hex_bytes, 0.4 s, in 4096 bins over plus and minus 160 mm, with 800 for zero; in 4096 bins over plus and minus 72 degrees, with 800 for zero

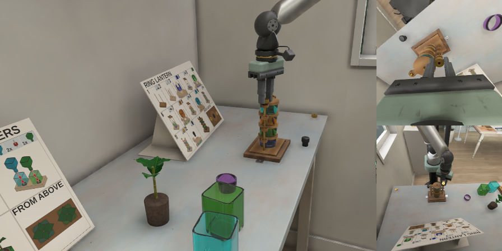R 227 289 995, 0 100 0, -81 0 -59, 23. Base. Camera 489, -2 34 94, 100 6 0

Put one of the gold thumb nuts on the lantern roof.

7FC802800809800CFAD75800800800
